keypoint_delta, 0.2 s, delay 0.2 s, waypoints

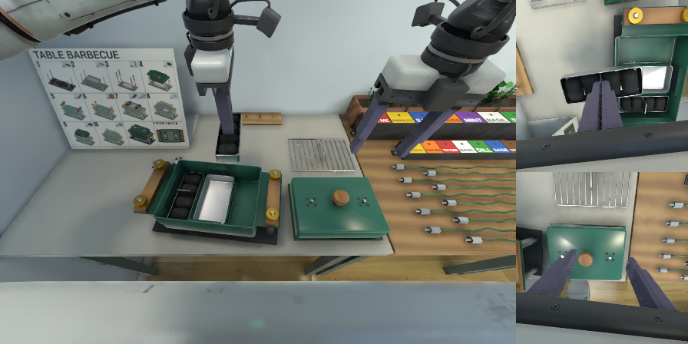R 250 281 258, 0 100 1, 99 0 -11, 84. L -67 280 321, 0 100 1, 1 1 -100, 2. Base. Head 0 55. Camera 1294, 0 82 57, 100 0 0

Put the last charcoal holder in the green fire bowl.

R500500501499499497499500498 L528522402497500501501501492 B500500499 E499500
